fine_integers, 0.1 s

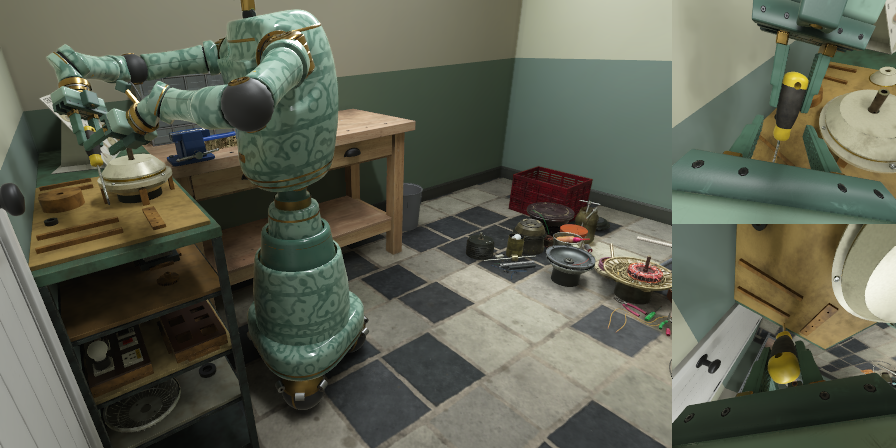R 535 67 1029, -1 58 -81, -70 -58 -41, 32. L 513 104 1018, 71 -53 -47, -71 -58 -41, 56. Base. Camera 487 1223 1237, -42 -80 -42, -87 49 -5
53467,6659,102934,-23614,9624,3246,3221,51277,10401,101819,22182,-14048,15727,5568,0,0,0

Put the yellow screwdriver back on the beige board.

53444,6632,102972,-23600,9620,3250,0,52546,9261,100922,22176,-14050,15758,5568,1,0,0
